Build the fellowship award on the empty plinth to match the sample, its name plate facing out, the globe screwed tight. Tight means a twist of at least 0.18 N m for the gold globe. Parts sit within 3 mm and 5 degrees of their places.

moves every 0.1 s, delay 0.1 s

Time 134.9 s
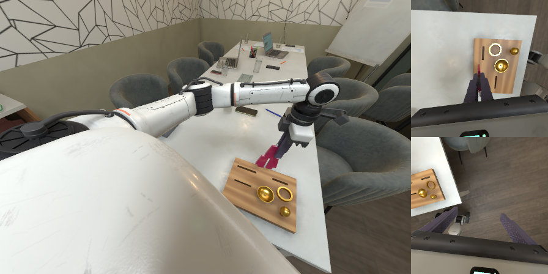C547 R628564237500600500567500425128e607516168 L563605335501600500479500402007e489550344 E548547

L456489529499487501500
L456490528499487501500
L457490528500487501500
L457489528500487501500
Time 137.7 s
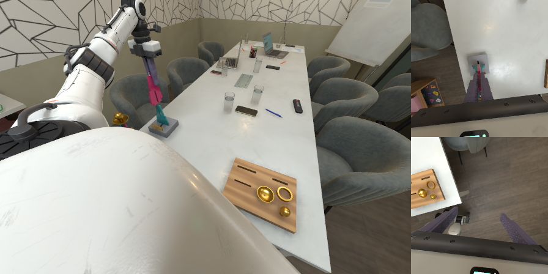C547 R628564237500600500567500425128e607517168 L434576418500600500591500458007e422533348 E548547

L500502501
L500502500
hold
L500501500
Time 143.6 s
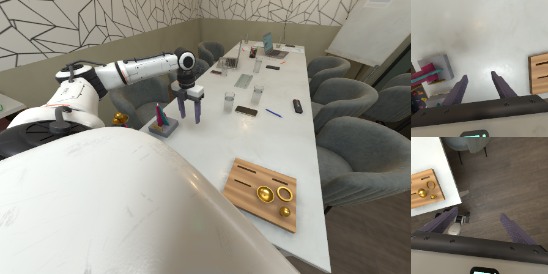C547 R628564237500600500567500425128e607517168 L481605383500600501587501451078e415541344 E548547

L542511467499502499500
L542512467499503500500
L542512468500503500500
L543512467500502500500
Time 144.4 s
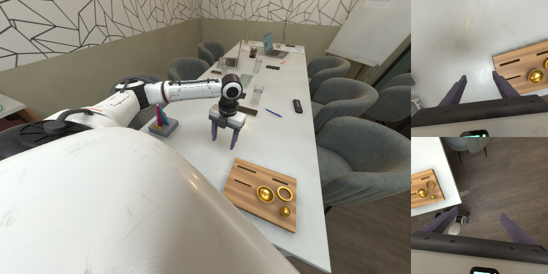C547 R628564237500600500567500425128e607516168 L519616354500600501584500445078e442554351 E548547

L543511467
L542511468500502499500e543510494
L542512468500503499500e543507492
L543512468
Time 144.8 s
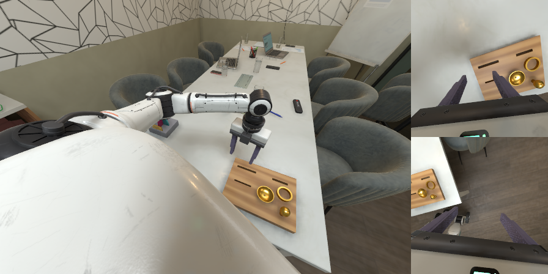C547 R628564237500600500567500425128e607517168 L538621339500600500582500442078e461560350 E548547

L542512467500502500500
L542511467500502499500
L542511467500502499500
L542511468500503499500
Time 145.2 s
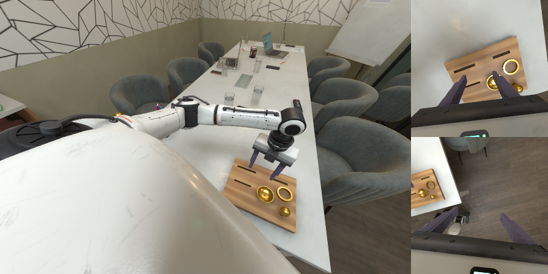C547 R628564237500600500567500425128e607517168 L557626325499600500580500440078e481564343 E548547

L542512469
L538511472500502499500
L530509478
L520508485500501499500
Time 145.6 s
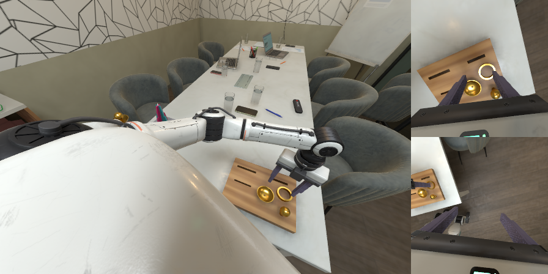C547 R628564237500600500567500425128e607517168 L574631312499600500578500437078e500565331 E548547

L509506493
L502504499
hold
hold
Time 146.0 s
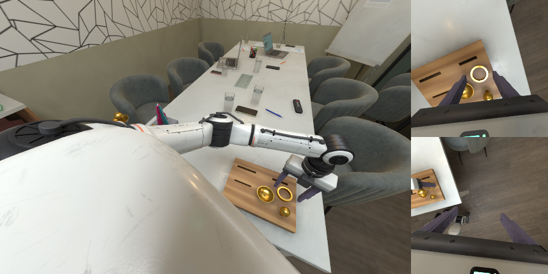C547 R628564237500600500567500425128e607517168 L578634309500600500577500437078e505566326 E548547

hold
L500505500
L500511500
L501514500
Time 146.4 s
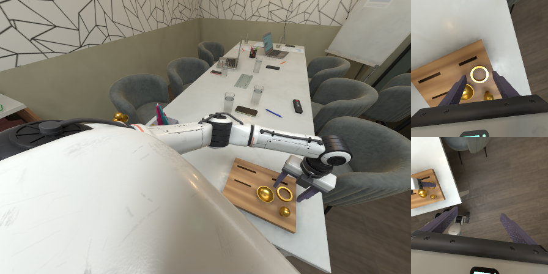C547 R628564237500600500567500425128e607517168 L578635309500600500577500437078e504566326 E548547

L501514500e500502498
L500510500
L500504500
hold
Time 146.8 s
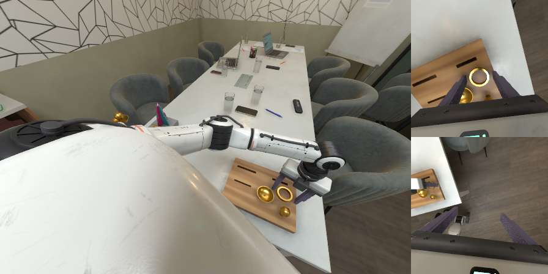C547 R628564237500600500567500425128e607517168 L578640309500600500577500437078e504567325 E548547

hold
L500500500501500500460
L500501500501500500460
L500501500500500500460
L500500500500500500460
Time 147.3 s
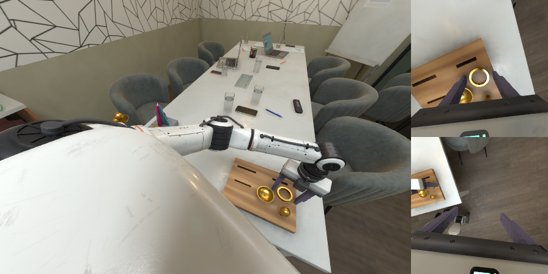C547 R628564237500600500567500425128e607517168 L578640309500600501577500437070e505568324 E548547

L500500500500500500490
L500500500500500500490
L500500500500500500490
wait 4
L500492500
L498484501
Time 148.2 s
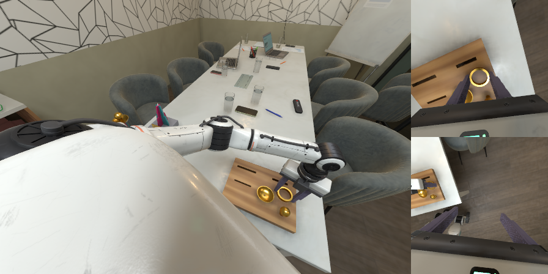C547 R628564237500600500567500425128e607517168 L578640309500600501577501437056e504568324 E548547

L492477506
L483475512
L472478520
L463484527
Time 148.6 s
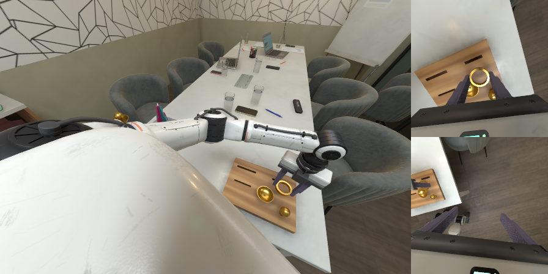C547 R628564237500600500567500425128e607517168 L572630313501600501577500437056e501565330 E548547

L459489530e460495529
L458489530
L458489530
L458490530
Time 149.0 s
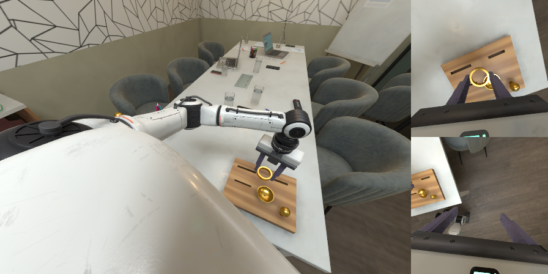C547 R628564237500600500567500425128e607517168 L555624326501600501577500437056e484563342 E548547

L458489531
L458489531
L458489530
L458489530
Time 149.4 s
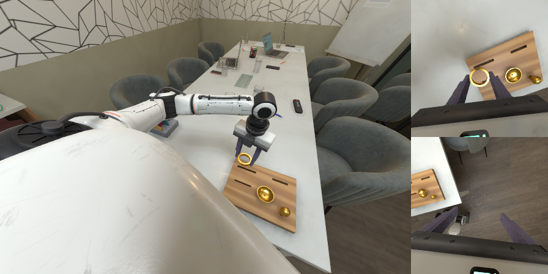C547 R628564237500600500567500425128e607517168 L536620339501600501577500437056e464560349 E548547

L458489530
L458489530e458482503
L459489530
L459489530
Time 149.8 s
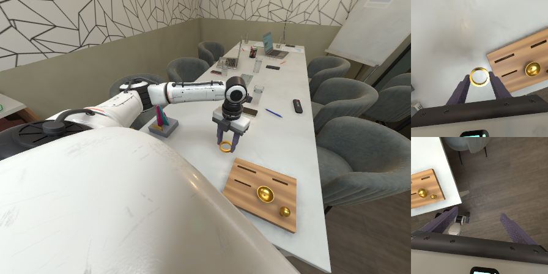C547 R628564237500600500567500425128e607517168 L517614353500600501577500437056e444554351 E548547

L458489530
L458489530
L459489531
L459489531
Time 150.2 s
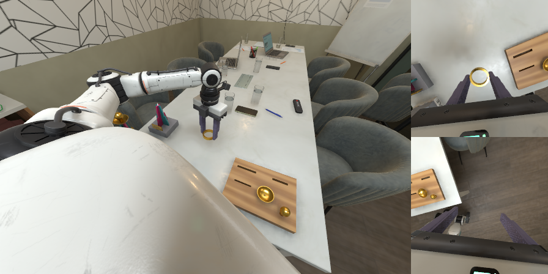C547 R628564237500600500567500425128e607517168 L499610366500600500577500437056e427547349 E548547

L458489530
L458489530
L458489531
L459488530
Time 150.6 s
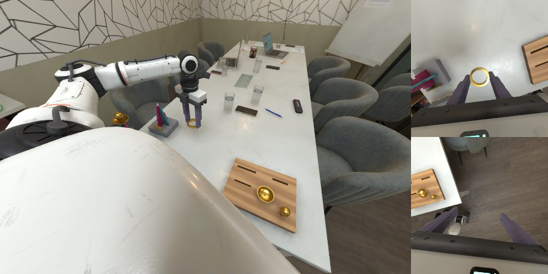C547 R628564237500600500567500425128e607517168 L480605380500600500577500437056e415540344 E548547

L459488530
L458489530
L458489531
L459489531
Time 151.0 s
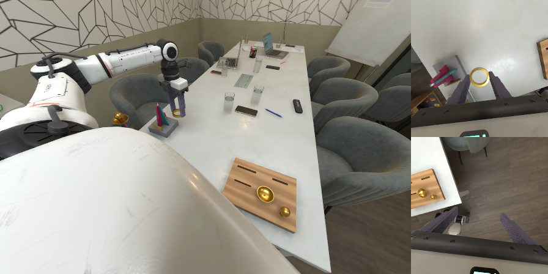C547 R628564237500600500567500425128e607517168 L461600393500600500577500437056e408536340 E548547

L459489530
L458489530
L458492531
L461496530
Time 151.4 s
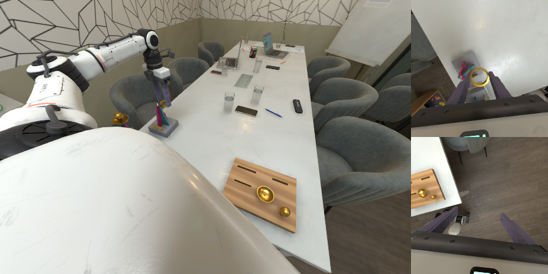C547 R628564237500600500567500425128e607517168 L443595406501600500577499437056e407535340 E548547

L472505521
L484512512
L493510505
L498505502
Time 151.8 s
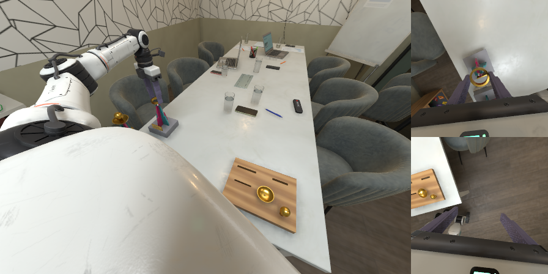C547 R628564237500600500567500425128e607517168 L432597414500600500577500437056e411537342 E548547

L500503500
L501503500
hold
L500501500
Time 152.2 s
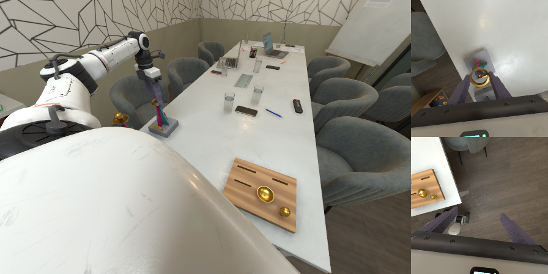C547 R628564237500600500567500425128e607517168 L432599414500600501577500437056e411537342 E548547

hold
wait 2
L500506499
L500513499
L500521500
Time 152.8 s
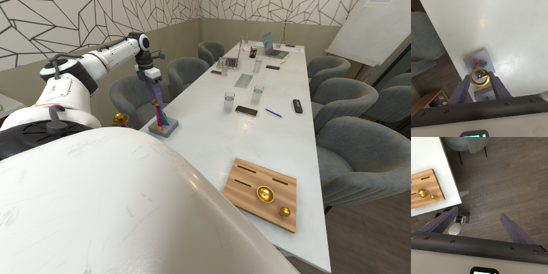C547 R628564237500600500567500425128e607517168 L432600414500600500577500437056e411537342 E548547

L501526500
L501525500
L500521500
L500517500
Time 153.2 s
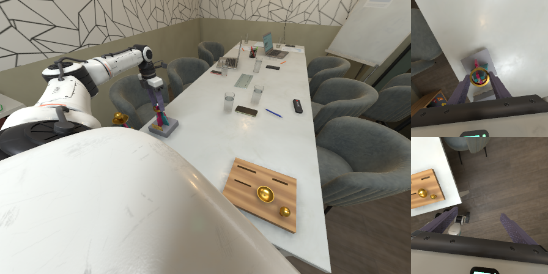C547 R628564237500600500567500425128e607516168 L432610414500600500577500437056e411539342 E548547

L500514500
L500512500
L500511499
L500510500
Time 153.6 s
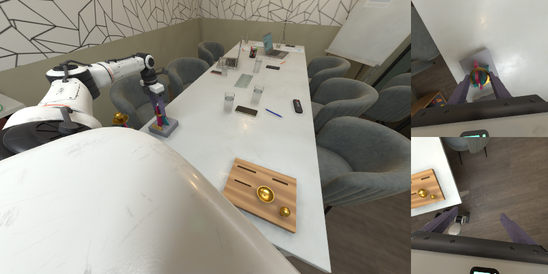C547 R628564237500600500567500425128e607517168 L432617414500600501577500437056e411540342 E548547

L500508500
L500505500
hold
hold
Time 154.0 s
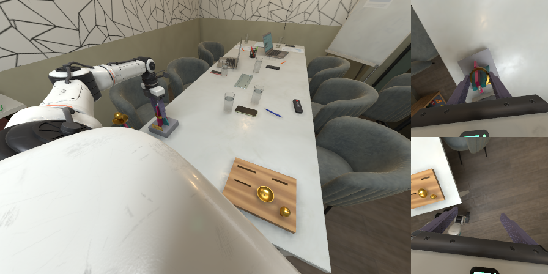C546 R628564237500600500567500425128e607517168 L432620414500600501577500437056e412541342 E548547

L500501500
hold
hold
hold
L500500500
hold
hold
hold
L500500500500500500510
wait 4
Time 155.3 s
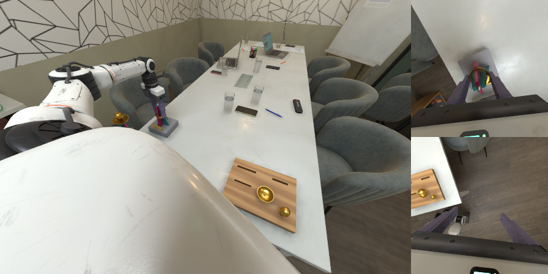C547 R628564237500600500567500425128e607516168 L432620414500600501577500437066e412541342 E548547

hold
L500500500500500500510
L500496500
L500489500
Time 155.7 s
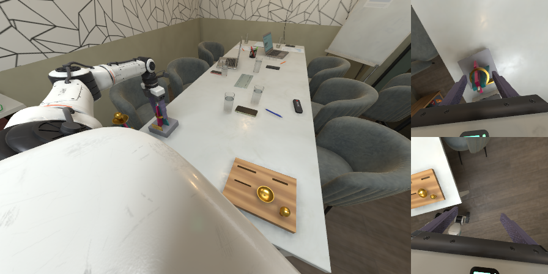C547 R628564237500600500567500425128e607516168 L432620414500600501577500437076e412541342 E548547

L500476500
L501461499
L507455493
L516456486
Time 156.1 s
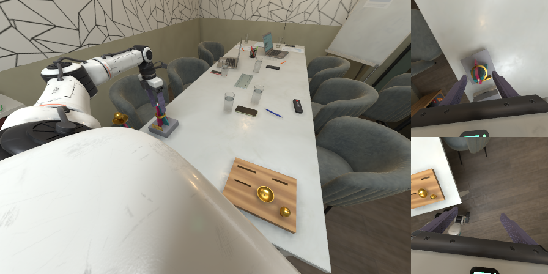C547 R628564237500600500567500425128e607517168 L432607414500600501577501437076e410538342 E548547

L526469478
L534486471499499500500
L538500467
L540507466499499500510
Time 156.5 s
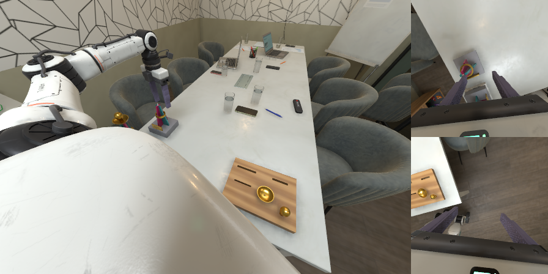C547 R628564237500600500567500425128e607517168 L445596403500600501578501437076e406534339 E548547

L540510466
L540512466
L540512466499499499500
L540512466
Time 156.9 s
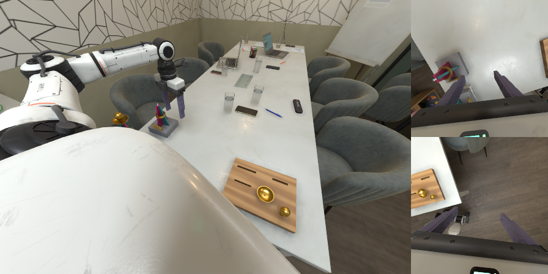C547 R628564237500600500567500425128e607516168 L465600387499600501579501438086e406535339 E548547

L540511466
L540511466499499499500
L539511467
L539511467e520513511
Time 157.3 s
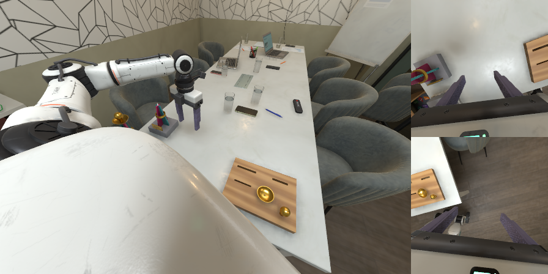C547 R628564237500600500567500425128e607516168 L480605373500600501580501439086e411539342 E548547

L539510467499499500500e525515512
L539510467
L539511466
L539511467
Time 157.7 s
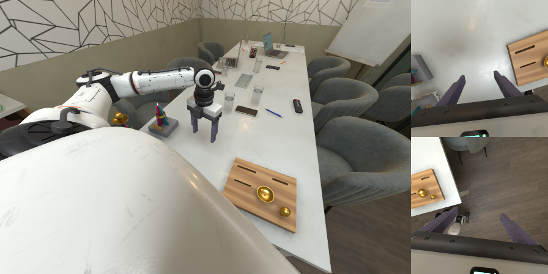C547 R628564237500600500567500425128e607516168 L497609359499600500580501440086e422546347 E548547

L539510467500499499500
L539510467
L539511467
L539511467500499500500
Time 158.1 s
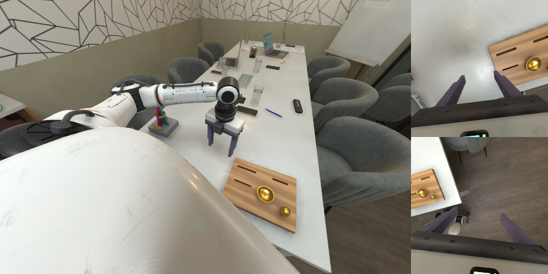C547 R628564237500600500567500425128e607516168 L515614344500600500581500441086e438555350 E548547

L539510467
L539510467500499499500
L539511467e543510492
L539511467e544509489
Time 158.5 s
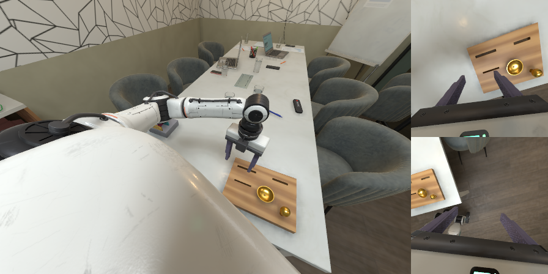C547 R628564237500600500567500425128e607516168 L532619329500600500582501442086e458563349 E548547

L539510467500499499500
L539510467
L536512470
L531514473
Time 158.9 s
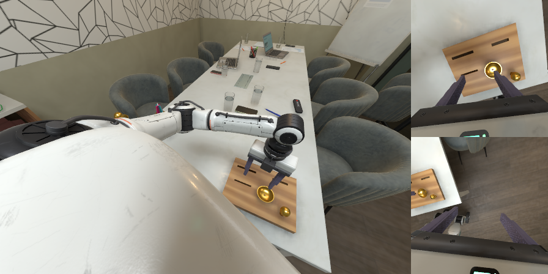C547 R628564237500600500567500425128e607516168 L549623315500600500582501443086e478568342 E548547

L521517481499499499500
L510519491
L503515498
L501508500
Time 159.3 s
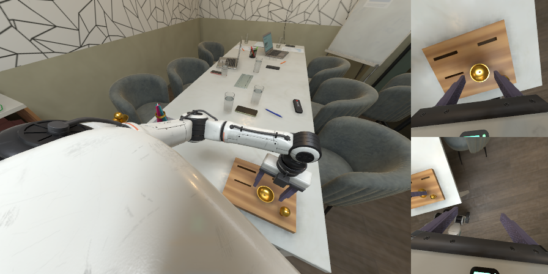C547 R628564237500600500567500425128e607516168 L557631308500600500583500444086e488571336 E548547

L500503500
hold
hold
L500506500
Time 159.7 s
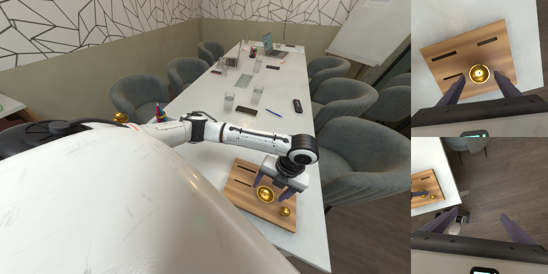C547 R628564237500600500567500425128e607516168 L557632308500600500583500444086e487572335 E548547

L501511500
L501515500
L500515501
L500510500501501500500
